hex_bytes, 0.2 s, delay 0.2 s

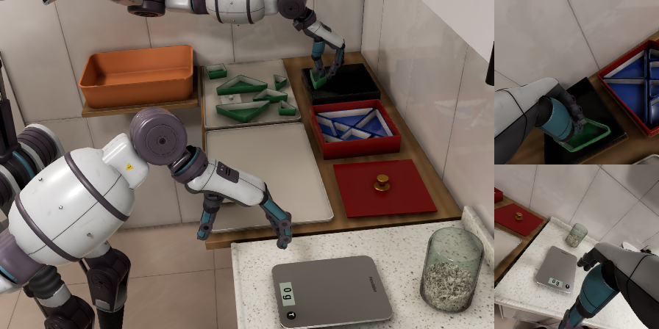R -49 661 717, 0 100 0, 99 0 -10, 119, tips 21 -14 152, 30 130 154, 6 130 154. L 202 759 1549, -8 100 1, -99 -8 -8, 0, tips 22 -49 153, 34 -66 154, 9 -67 154. Base. Camera 864, -4 58 81, 100 6 0

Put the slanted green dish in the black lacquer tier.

8008008008008008000008008008008008008008008008008077E984F7AC7EE7C9FFA800800800800800800800800800800800800
